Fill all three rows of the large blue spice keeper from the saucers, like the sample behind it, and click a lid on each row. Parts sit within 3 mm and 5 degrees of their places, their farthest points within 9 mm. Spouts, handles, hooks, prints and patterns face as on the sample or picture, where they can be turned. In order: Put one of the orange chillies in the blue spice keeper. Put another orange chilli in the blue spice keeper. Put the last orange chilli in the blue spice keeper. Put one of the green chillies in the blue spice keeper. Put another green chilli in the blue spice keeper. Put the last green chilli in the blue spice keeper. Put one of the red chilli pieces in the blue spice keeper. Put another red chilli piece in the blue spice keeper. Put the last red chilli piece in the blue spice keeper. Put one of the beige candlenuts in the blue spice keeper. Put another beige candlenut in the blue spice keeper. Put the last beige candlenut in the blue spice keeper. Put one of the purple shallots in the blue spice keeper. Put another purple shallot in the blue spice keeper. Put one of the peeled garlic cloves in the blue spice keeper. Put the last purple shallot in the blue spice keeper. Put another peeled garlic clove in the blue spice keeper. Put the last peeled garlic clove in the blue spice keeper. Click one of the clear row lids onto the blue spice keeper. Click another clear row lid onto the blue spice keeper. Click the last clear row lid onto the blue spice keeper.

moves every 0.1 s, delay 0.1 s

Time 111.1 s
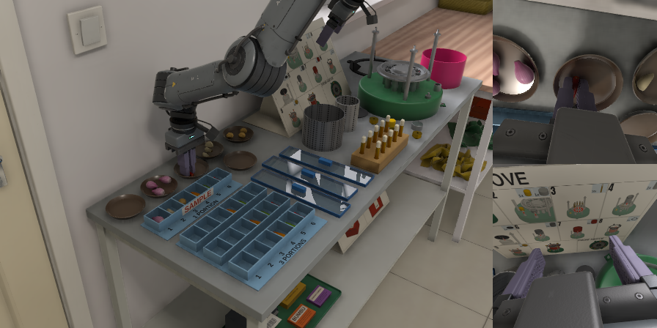C532 R564618629466587535554488583094e659549640 L462678531500600500565500576009e505581472

hold
L500496500
L500491500
L500484500
L501478499500501500500
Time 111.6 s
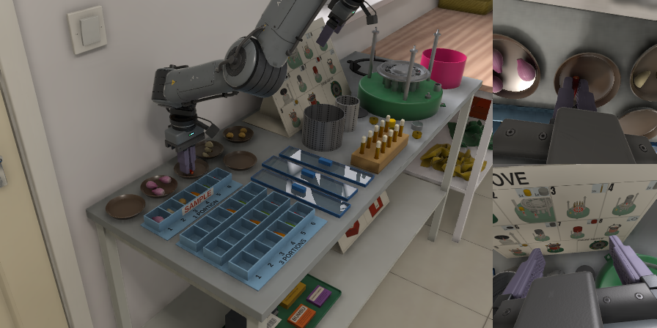C532 R564618629466587535554488583094e659549640 L462674531500600500565500576009e506581471

L502477498500505500500
L504480497500509500500
L508488495500515500500
L511496493500522499500
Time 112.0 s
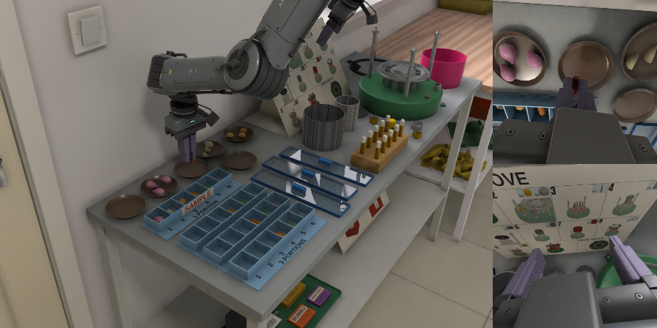C532 R564618629466587535554488583094e659549640 L464666529499600500575500566009e506581467

L515500490500530499500
L518500489500537500500
L522500487500543500500
L524500486500547500500
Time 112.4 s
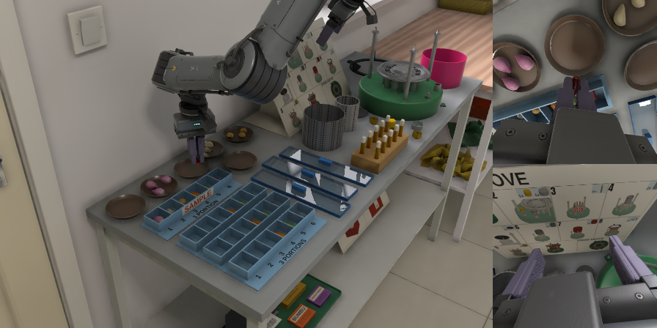C532 R564618629466587535554488583094e659549640 L472666525500600500599500517009e504578459

L525500485500550500500
L526500484500552499500
L524500485500550499500
L515500490500532500500
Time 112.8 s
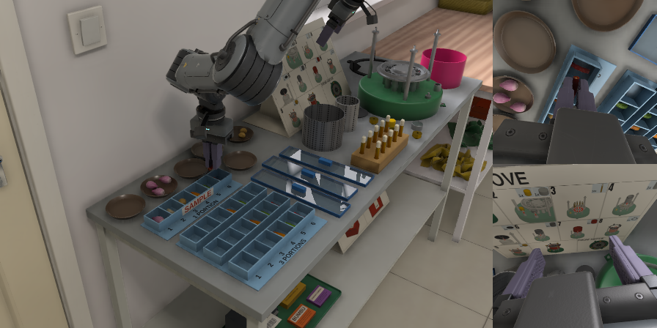C532 R564618629466587535554488584094e659549640 L483666518500600500583500444009e501573449

hold
hold
L500500500500500500500
hold
